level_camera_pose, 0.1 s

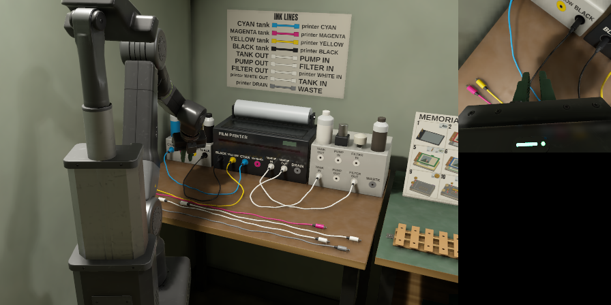R -152 636 1540, -16 87 47, 94 0 33, 16. Camera 737, 0 37 93, 100 0 0
R462659635484587547594500533016

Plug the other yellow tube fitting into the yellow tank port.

R454659632476587543587500549016
